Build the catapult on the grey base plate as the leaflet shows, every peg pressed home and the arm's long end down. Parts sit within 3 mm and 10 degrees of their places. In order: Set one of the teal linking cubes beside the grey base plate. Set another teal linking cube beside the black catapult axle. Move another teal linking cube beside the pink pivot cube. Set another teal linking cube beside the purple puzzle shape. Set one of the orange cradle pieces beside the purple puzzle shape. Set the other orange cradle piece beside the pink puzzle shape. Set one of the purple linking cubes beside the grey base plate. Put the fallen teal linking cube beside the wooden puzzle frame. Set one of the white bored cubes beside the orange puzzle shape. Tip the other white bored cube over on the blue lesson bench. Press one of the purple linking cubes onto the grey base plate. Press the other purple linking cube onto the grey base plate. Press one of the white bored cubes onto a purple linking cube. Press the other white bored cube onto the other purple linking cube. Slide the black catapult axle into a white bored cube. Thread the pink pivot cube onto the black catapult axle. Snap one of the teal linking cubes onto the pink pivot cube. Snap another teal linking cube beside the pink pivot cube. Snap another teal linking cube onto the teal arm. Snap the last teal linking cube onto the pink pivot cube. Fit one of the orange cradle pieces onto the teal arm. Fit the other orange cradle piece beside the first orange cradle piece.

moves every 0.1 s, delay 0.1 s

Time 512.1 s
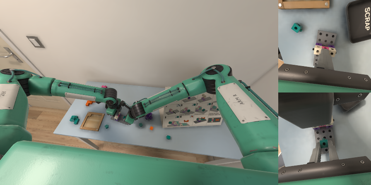C550 R475669330455587519532496595019e577572326 L460666333500600501532499595000e376572319 E506550

L501512499
hold
L501508499
L501505499
L501503499
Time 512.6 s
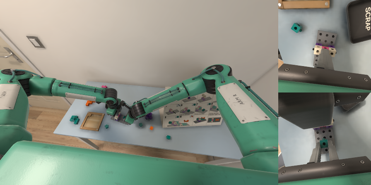C550 R475669330455587519532496595019e577572326 L460666333500600500532500595000e376572320 E506550

L501500499
L501499499
L501497499
L501495498
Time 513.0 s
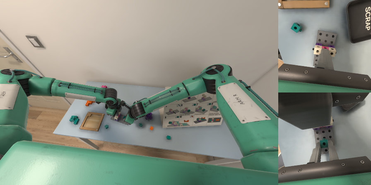C550 R475669330455587519532496595019e577571325 L460666333500600500532499595000e375572319 E506550

L500494498
L500496499
hold
hold
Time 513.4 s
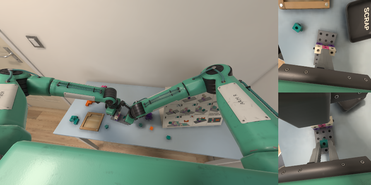C550 R475669330455587519532496595019e577571325 L460664333501600501532499595000e375571318 E506550

L501499499
L500499499
L494497501
L488496504
R498499500 L486499504
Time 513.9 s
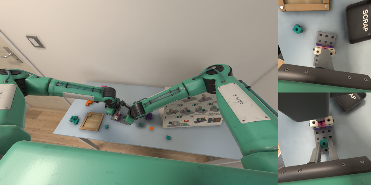C550 R475669330455587519532496595019e577571325 L458664333501600501532499595000e374571318 E506550

R495499501501500500500 L489503503
R493499502 L495510501
R493500502 L500516500
R492500502 L502518499
